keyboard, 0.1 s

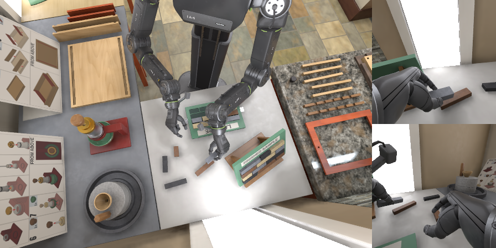R -15 865 220, 52 71 -47, -48 -21 -85, 19, tips 12 17 104, 13 62 106, 6 37 62, -8 34 55, -18 33 50. L 116 866 112, -31 85 -43, -63 15 76, 9, tips 13 -24 105, 13 -54 106, 5 -38 53, -9 -35 47, -18 -35 43. Base. Camera 938, 0 96 28, 100 0 0

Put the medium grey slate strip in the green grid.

R> a10 f1 s13 i1 e6 l1 x1 L> d4 r2 w21 k1 e3 l1 x9 thumb 0 2 0 index 0 -2 0 ring 0 -1 0
